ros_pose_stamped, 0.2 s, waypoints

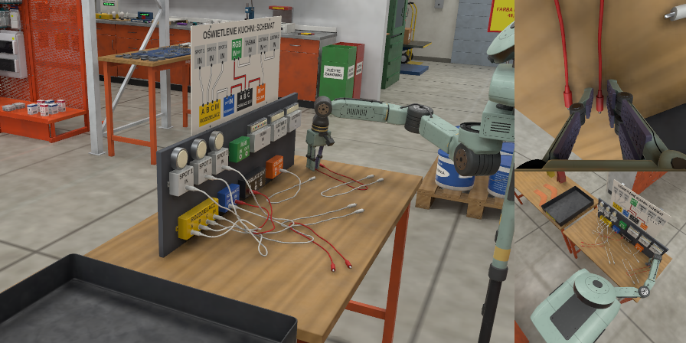R 837 -184 21, 10 -6 -99, 52 86 0, 20. Base. Camera 132 1888 729, 40 -86 -32, -90 -43 3
pose: {position: {x: 0.8368, y: -0.1843, z: 0.0206}, orientation: {x: 0.267, y: 0.962, z: -0.014, w: 0.058}}
gripper: {position: 0.0204}
base: {forward: 0.0000, left: 0.0000, turn_left: 0.000}

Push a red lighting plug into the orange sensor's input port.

pose: {position: {x: 0.8369, y: -0.1844, z: 0.0196}, orientation: {x: 0.267, y: 0.962, z: -0.014, w: 0.059}}
gripper: {position: 0.0007}
base: {forward: 0.0000, left: 0.0002, turn_left: 0.000}
